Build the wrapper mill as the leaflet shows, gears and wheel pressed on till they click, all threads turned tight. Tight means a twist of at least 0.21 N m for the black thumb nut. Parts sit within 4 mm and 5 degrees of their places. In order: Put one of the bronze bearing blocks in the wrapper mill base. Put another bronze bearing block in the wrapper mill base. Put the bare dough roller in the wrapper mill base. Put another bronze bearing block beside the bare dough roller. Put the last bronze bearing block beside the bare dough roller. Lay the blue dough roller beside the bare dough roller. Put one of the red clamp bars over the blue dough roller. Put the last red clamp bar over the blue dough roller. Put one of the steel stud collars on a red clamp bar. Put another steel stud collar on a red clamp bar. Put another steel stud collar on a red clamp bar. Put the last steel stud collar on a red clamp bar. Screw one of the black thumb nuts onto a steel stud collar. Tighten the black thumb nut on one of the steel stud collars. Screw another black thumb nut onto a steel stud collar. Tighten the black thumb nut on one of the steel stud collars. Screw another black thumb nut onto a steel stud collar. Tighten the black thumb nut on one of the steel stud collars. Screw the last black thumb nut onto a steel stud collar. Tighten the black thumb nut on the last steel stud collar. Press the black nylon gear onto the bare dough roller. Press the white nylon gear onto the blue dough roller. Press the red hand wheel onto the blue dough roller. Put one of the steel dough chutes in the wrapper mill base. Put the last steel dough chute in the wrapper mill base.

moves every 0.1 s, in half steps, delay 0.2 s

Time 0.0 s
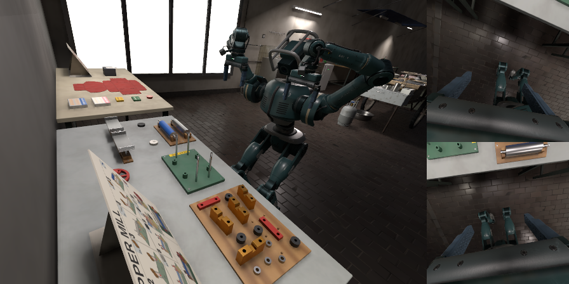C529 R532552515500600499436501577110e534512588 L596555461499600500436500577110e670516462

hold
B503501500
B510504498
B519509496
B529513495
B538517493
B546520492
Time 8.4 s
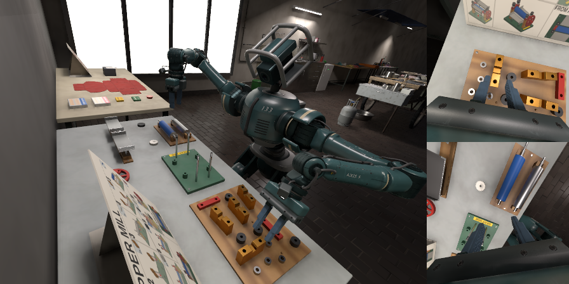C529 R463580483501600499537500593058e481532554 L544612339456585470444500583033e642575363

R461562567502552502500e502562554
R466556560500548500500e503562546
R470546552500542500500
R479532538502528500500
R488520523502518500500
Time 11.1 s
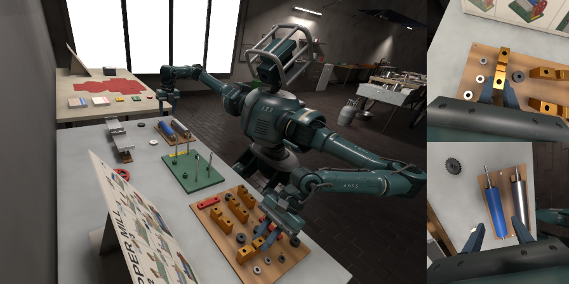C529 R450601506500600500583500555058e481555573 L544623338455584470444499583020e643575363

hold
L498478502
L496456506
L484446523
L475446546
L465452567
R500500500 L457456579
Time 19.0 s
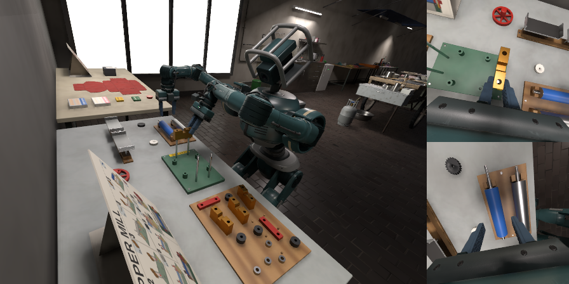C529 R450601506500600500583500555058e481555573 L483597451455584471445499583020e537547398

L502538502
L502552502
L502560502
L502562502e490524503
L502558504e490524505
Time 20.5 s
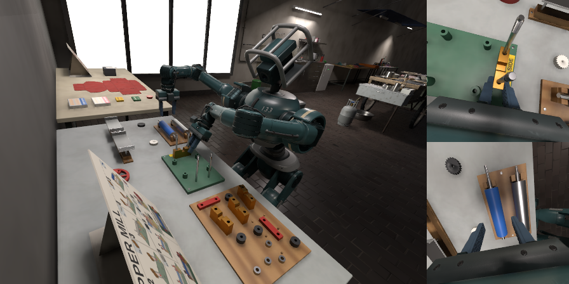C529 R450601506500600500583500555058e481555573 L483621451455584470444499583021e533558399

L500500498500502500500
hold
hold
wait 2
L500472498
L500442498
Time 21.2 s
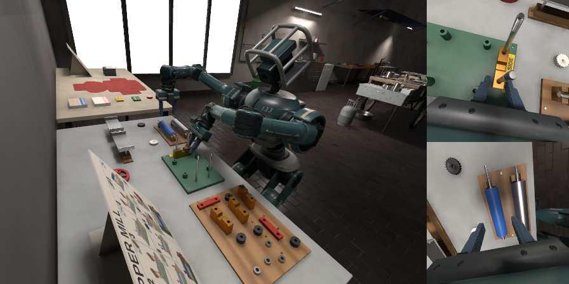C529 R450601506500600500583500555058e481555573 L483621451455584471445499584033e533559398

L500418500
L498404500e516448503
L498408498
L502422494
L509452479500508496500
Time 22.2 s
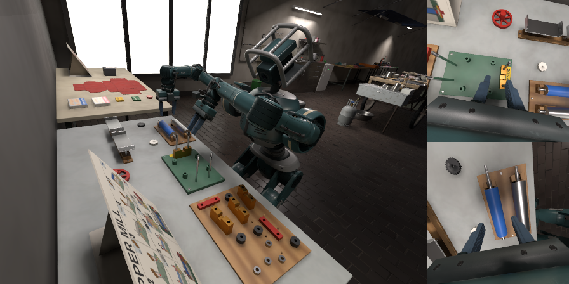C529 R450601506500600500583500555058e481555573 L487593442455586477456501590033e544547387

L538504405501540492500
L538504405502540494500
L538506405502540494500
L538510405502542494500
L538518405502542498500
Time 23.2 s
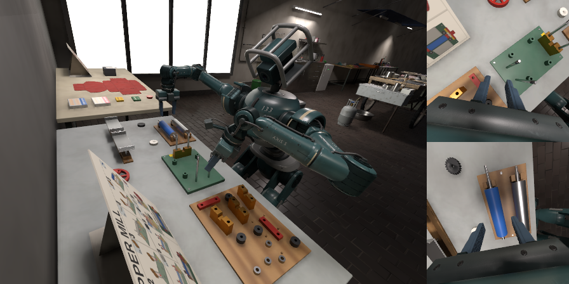C529 R450601506500600500583500555058e481555573 L508599390458590515531499595033e597568352

L538528409502540506500
L536528411503538508500
L532526418503536508500
L531524428502532506500
L522518448502524504500
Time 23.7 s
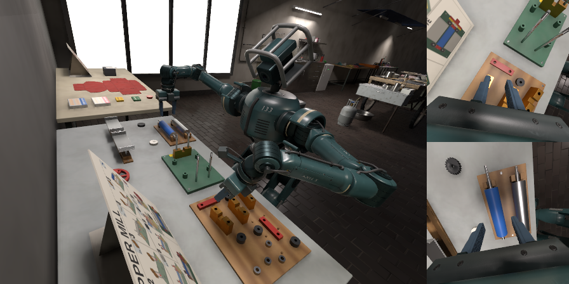C529 R450601506500600500583500555058e481555573 L518607365463587532564499577033e611575352

L512510469502514504500
L505504484500508502500
hold
hold
hold
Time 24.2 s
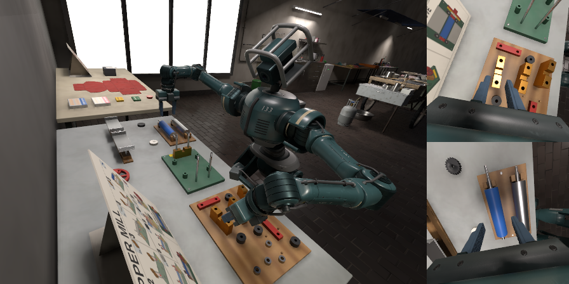C529 R450601506500600500583500555058e481555573 L523611352466585541577500563033e612578352

hold
hold
hold
L500518502e504496500
L500536502
L500542500500498502500
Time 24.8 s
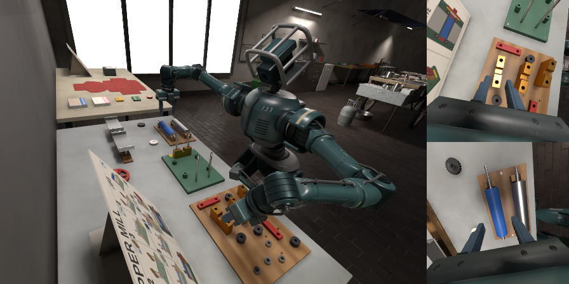C529 R450601506500600500583500555058e481555573 L523611352466585541577500563033e612578352

L502540500
L502532500
L500522500
L500512500
hold
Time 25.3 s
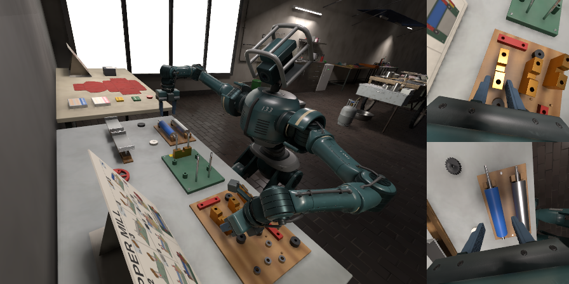C529 R450601506500600500583500555058e481555573 L523621352465585541577501564033e613579353

hold
L500500500500500500467
hold
hold
hold
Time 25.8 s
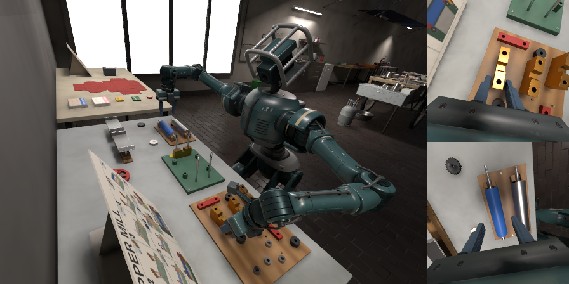C529 R450601506500600500583500555058e481555573 L523622352466585541577501564027e613580353

hold
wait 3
L500478504
L499456508500498500500
L492448525498486498500
L489456541498470494500
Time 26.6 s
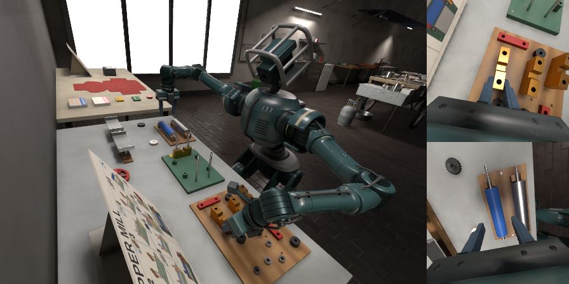C529 R450601505500600500583500555058e481555573 L523621352466585541577500564020e613579353

L486456557497458492500
L485456569497452490500
L483456575497450492500
L481456573498450496500
L483454573498448498500e468470498
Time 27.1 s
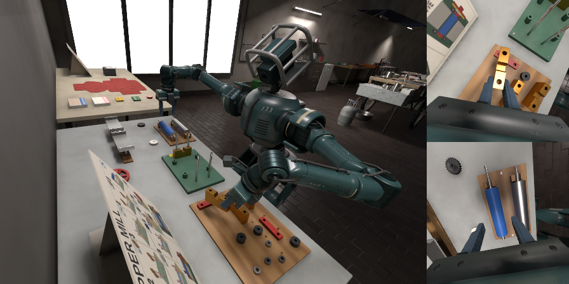C529 R450600506500600500583500555058e481555573 L520609365462589526554498584020e615575353

L483454573498448498500e454462499
L483456573500448500500
L483456573500448504500
L485458567498450506500
L486462561498452506500
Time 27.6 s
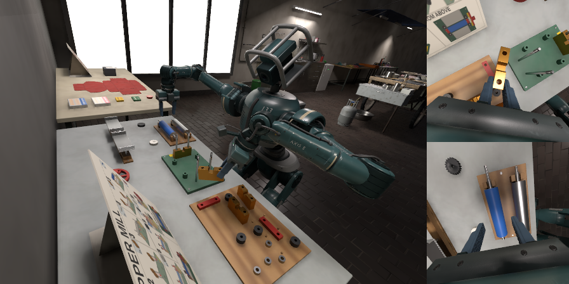C529 R450601506500600500583500555058e481555573 L515598386457590503509500600020e604567352

L486468563501454508500
L487472567501456510500
L486484565499458512500
L488496555499464512500
L493502537501474508500
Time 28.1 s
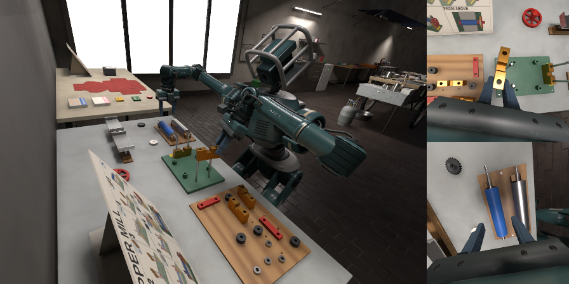C529 R450600505500600500583500555058e481555573 L511588404456588482464501593020e583555357

L496502522500484506500
hold
L500498502
hold
hold
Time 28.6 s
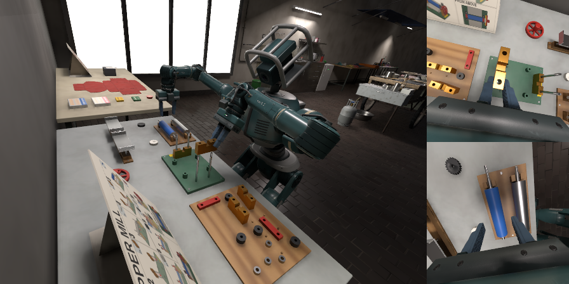C529 R450601506500600500583500555058e481555573 L509589413455585472445499583020e570550364

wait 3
L500500500498498500500
L498504500
L498506500
L498506500498500500500
L498506500
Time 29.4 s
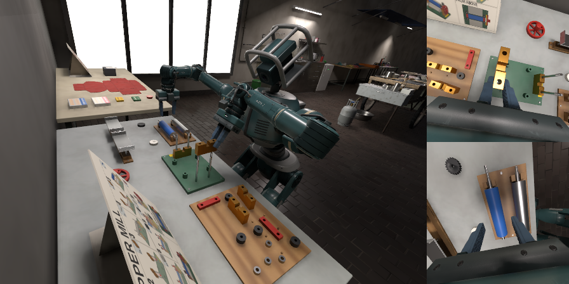C529 R450601506500600500583500555058e481555573 L509590413456585471444499583020e570550364

L500508500
L500508500
L500508500
L502508502
L502508502
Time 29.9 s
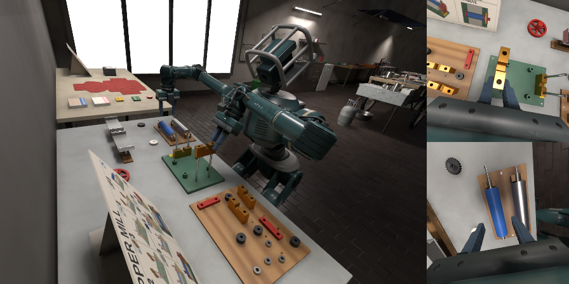C529 R450601506500600500583500555058e481555573 L509592413456585471444500583020e569551364

L500508500
L500508500
L500508500
L502508502
L502506502
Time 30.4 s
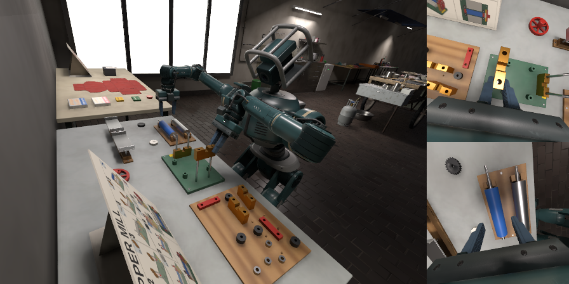C529 R450601506500600500583500555058e481555573 L509595413456585471444500583020e569553363

hold
hold
L500504498
L498502496
L498500496
L498500502
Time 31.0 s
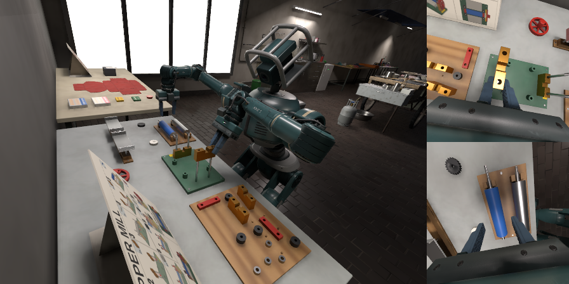C529 R450601506500600500583500555058e481555573 L509596413456585470444500583020e569553363

L503496508
hold
L502496500
L504496496500500502500
L502496496
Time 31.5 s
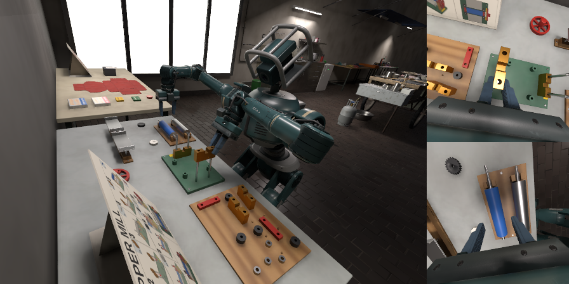C529 R450601505500600500583500555058e481555573 L509597413457585470444500583020e568554363

L500496500
L498498502e496490504
L498502502
hold
hold
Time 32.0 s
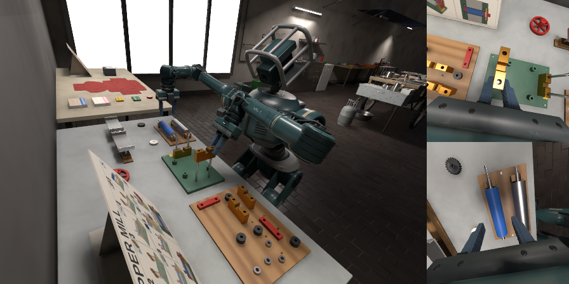C529 R450600506500600500583500555058e481555573 L509597413456585471444500583020e569553363

hold
L502516502
L502538502
L500554500
L500558500
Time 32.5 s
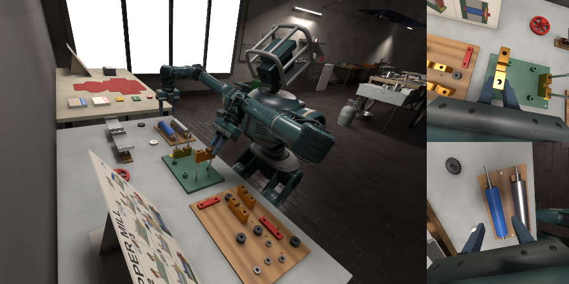C529 R450601506500600500583500555058e481555573 L509599413456585470444500583020e568554363

L502560502
L502558502
L502546502
L500536502e494516500
L500522502e498506498
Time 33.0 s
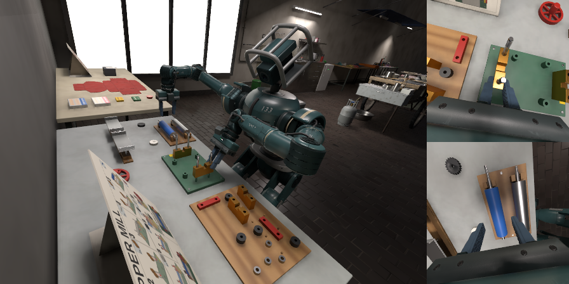C529 R450601506500600500583500555058e481555573 L508615413456585470444500583020e566563362

L500514502e496504502
hold
hold
hold
L500504500500500498513
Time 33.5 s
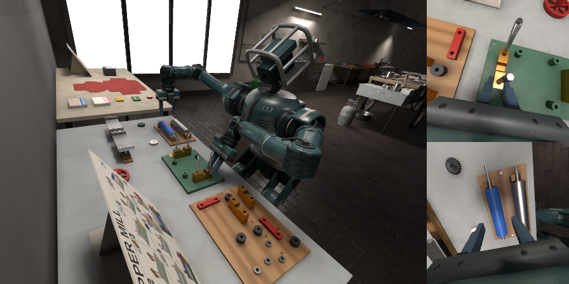C529 R450601506500600500583500555058e481555573 L508620413456584470444500583020e565566362

L500502500498498500500
L500500498
hold
hold
hold
hold
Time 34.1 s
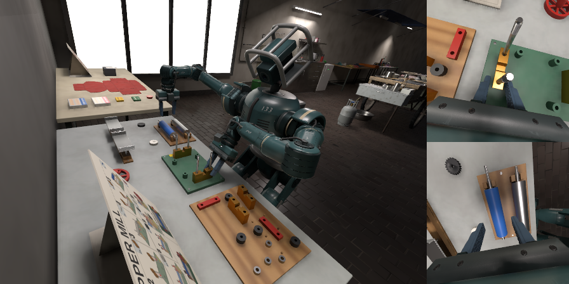C529 R450601506500600500583500555058e481555573 L508621413456584469443501582033e564566362

hold
R520510497 L500476500
R544520495 L500450500
R566528493 L500426500
R578534491e505528516 L500412500
R576534491e503526512 L500414498
R566532493e505512510 L500424496
